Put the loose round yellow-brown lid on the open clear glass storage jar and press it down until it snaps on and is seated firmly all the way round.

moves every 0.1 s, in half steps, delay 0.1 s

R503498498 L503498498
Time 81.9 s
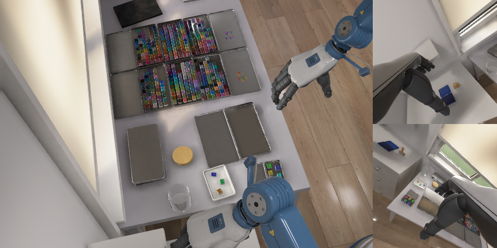C556 R567801469500600501402500481137t521485675i530648677m506649678r482650673l460647646e665656491 L490774343500600500598500518136t522515675i530351677m506351678r482350673l460353646e573747254

hold
Ri501500500m501500500r500485502l500497502
R502496499i503500500m502500500r501441491l502469509
Rm503500500r502417458l509424494
Ri502501500r503434425l510416453
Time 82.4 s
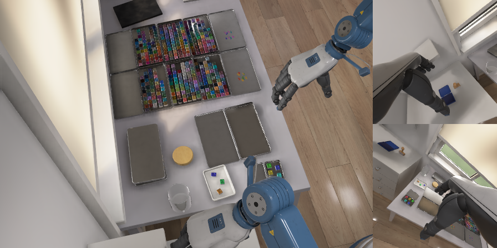C556 R567801469500600501402500481137t521485675i533648677m508649678r483584658l464604654e665656490 L490774343500600500598500518136t522515675i530351677m506351678r482350673l460353646e573747254

Rr502473437l506450436
Rr501496470l501489454
Rl500502481
Ri501499500r500500497l501501494
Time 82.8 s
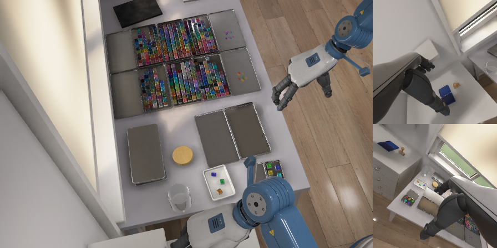C556 R567801469500600501402500481137t521484675i533648677m509649678r485557596l469555588e665656490 L490774343500600500598500518136t522515675i530351677m506351678r482350673l460353646e573747254

R489504497500502500500t500504501i501496501m500496500l501501496
R467512496500506500500t500507501i500494500m500493500
R443522494500510500500t500509501i500495499m500490500
R423530495500514500500t500509500i500494498m500490500
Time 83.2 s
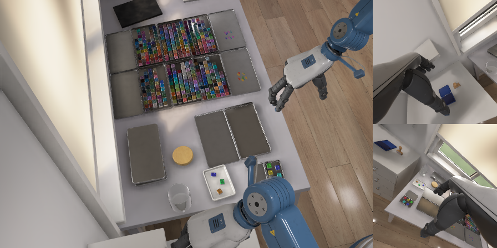C556 R561803468501600501401501485127t522492676i533638679m509642678r485557593l470556585e658658494 L490774343500600500598500518136t522515675i530351677m506351678r482350673l460353646e573747254

R408534494501516502500i500497499m500490500
R404536494499518503500t500505500i500496500m500495500
R404534492499518503500m500499500
R405534493500518504500t500512501i500493501m500496500r500500498l500500498e399558525
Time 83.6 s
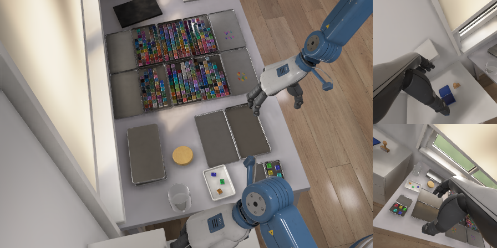C556 R541811468502600500400502497113t522499676i533633678m509633678r485557593l470556585e636666499 L490775344500600500598500518136t522515675i530351677m506351678r482350673l460353646e573747254

R405534493500516504500t500502500i500498500m500498500r500500501l501500500e400558520
R404534494500518504500t500506500i500497500m500496500r501500500l501500500e405562517
R402534495500518504500t500496500i500502500m500501500r500500501e407562511
R402534495500518504500t500497500e406564502
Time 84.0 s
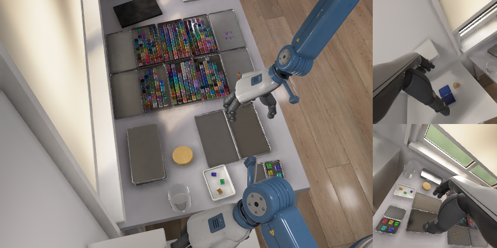C556 R520819466502600500400502509104t522505677i533630678m509630678r486557593l470556584e616675499 L490774343500600500598500518136t522515675i530351677m506351678r482350673l460353646e573747253

R402534495500518504500e408558494
R403532497500518504500e409556484
R405532496501516506500e410554477
R404532494501516506500e413558475
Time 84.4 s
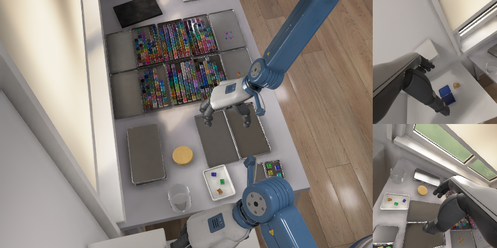C556 R499827466502600500402502521109t521502677i533631678m509631678r486557593l470556584e597683493 L490774343500600500598500518136t522515675i530351677m506351678r482350673l460353646e573747253

R402534495500518504500e422570486
R402534495500518504500e424576485
R404538499500518504500e430582488
R408542499501516506500e426580474
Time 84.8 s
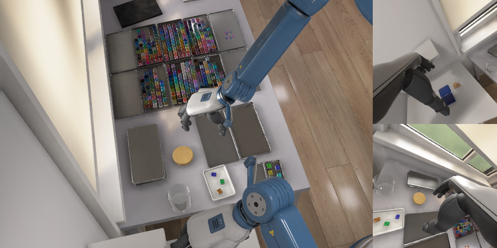C556 R479835464502600500405502532109t521502677i533631678m509631678r486557593l470556584e581695488 L490774343500600500598500518136t522515675i530351677m506351678r482350673l460353646e573747253

R418554500500518504500e424576459
R427566495501518506500e424582454 L503496498
R444574496501516506500e440598477
R465572500503514505500e455592487
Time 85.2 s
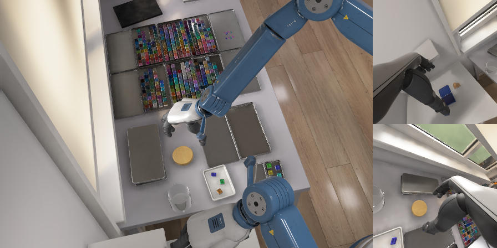C556 R463849463502600500410502543109t521502677i533631678m509631678r486557593l470556584e568711481 L490774343500600500598500518136t522515675i530351677m506351678r482350673l460353646e573747253

R486556504500510504500e468568489
R497538499500506504500
R501518497500504504500
R502506496
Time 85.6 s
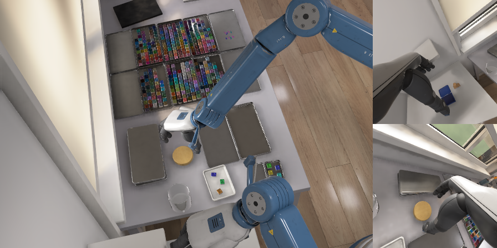C556 R461859464501600500412501548109t521502677i533631678m509631678r486557593l470556584e564719479 L490774344500600500598500518136t522515675i530351677m506351678r482350673l460353646e573746253

hold
hold
hold
hold
hold
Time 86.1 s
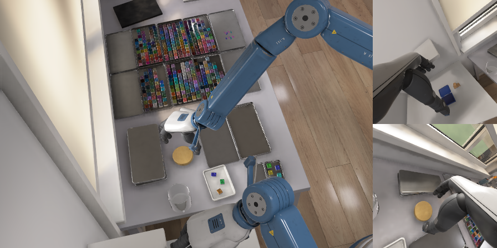C556 R461859464500600500413500549109t521502677i533631678m509631678r486557593l470556584e564719479 L490774343500600500598500518136t522515675i530351677m506351678r482350673l460353646e573747253

R504494500
R506492499
hold
R503496498
hold
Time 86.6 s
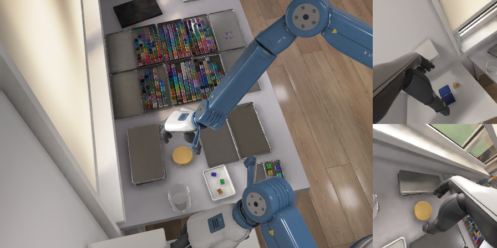C556 R461858464500600500413500549109t521502677i533631678m509631678r486557593l470556584e564719480 L490774343500600500598500518136t522515675i530351677m506351678r482350673l460353646e573747253

Rt500501500i500501500m500499500
R502512492t500504500i500497500m500495500e477506465
R502528485e456496422
R501534483t500504500m500495500e446490393
R501516490t500504500i500497500m500495500e461494419
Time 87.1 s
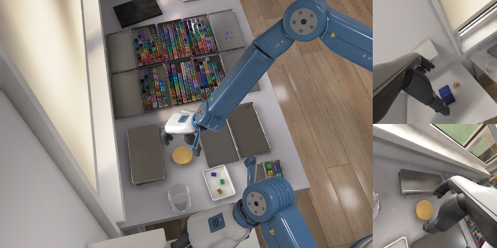C556 R461863462500600499413500548102t522505677i533629678m509627678r486557593l470556584e558717468 L490774344500600500598500518136t522515675i530351677m506351678r482350673l460353646e573747253

Rt500504500i500497500m500495500
Rt500504500i500497500m500495500
Rt500504500i500497500m500495500
Rt500504500i500497500m500495500
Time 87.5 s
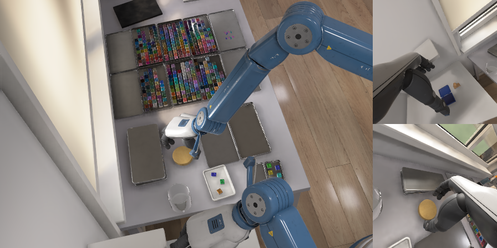C556 R461864462500600500413500549092t522510677i533625678m509620678r486557593l470556584e557716465 L490774344500600500598500518136t522515675i530351677m506351678r482350673l460353646e573747254

Rt500504500i500497500m500495500
Rt500504500i500497500m500495500
Rt500504500i500496500m500495500
R504496495t500504500m500495500
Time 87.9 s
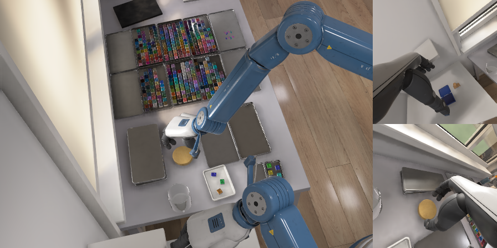C556 R461864462500600500413500549082t522515677i533621678m509614678r486557593l470556584e557716465 L490774343500600500598500518136t522515675i530351677m506351678r482350673l460353646e573747253

R504496495t500504500i500496500m500495500
R502496496t500504500i500496500m500495500
Rt500504500i500496500m500495500
Rt500504500i500496500m500495500
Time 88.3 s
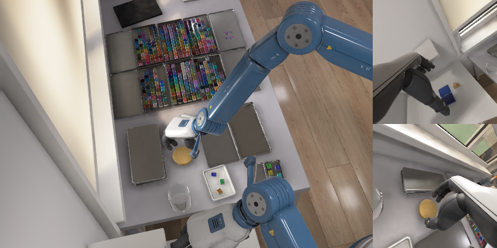C556 R461864461500600500413500549071t522520677i533616678m508607678r486557593l470556584e557716464 L490774343500600500598500518136t522515675i530351677m506351678r482350673l460353646e573747254

Rt500504500i500495500m500495500
Rt500504500i500495500m500495500
Rt500504500i500495500m500495500
Rt500504500i500494500m501495500
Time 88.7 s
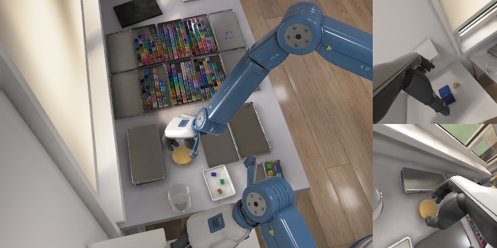C556 R461864461500600500413500549060t522525677i533610678m508600678r486557593l470556584e557716464 L490774343500600500598500518136t522515675i530351677m506351678r482350673l460353646e573747254

Rt500504500i500494500m501495500
Rt500505500i500494500m500495500
Rt499505500i500494500m500495500
Rt499505500i500494500m500495500
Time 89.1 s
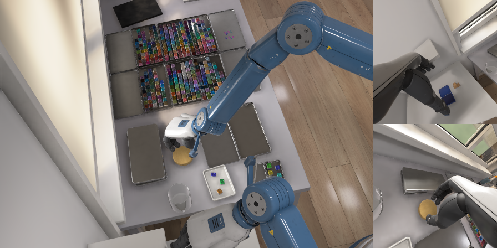C556 R461864461500600500413500549047t522530677i533602678m509594678r486557593l470556584e557716465 L490774343500600500598500518136t522515675i530351677m506351678r482350673l460353646e573747254

Rt500505500i500494500m500495500
R503480498t500505500i500494500m500495500e499504503
R503458498t500505500i500494500m500495500e511492519
R501430495t500506500i500494500m500495500e526482540
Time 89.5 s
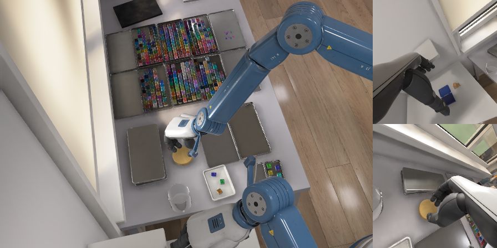C556 R460862461500600500413500549034t521536677i533594678m509587678r486557593l470556584e559714467 L490774343500600500598500518136t522515675i530351677m506351678r482350673l460353646e573747254

R504412491t500506500i500494500m500495500e537484559
R502402471t500506500i500493500m500495500e539492563
R502404448t500506500i500493500m500495500e524488532
R499424419t500506500i500493500m500494500e499482487
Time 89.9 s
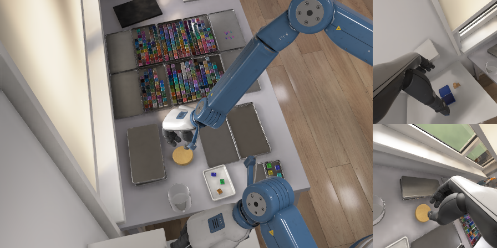C556 R460845457499600500413499549019t521544677i533586679m509581678r486557593l470556584e567709479 L490774344500600500598500518136t522515675i530351677m506351678r482350673l460353646e573747253

R497448397501498497500t500506500i500493500m500494500e481498467
R498474383t500506500i500493500m500495500e471512459
R500490382t500506499i500493499e461514442
R498498387t500506500e459528447
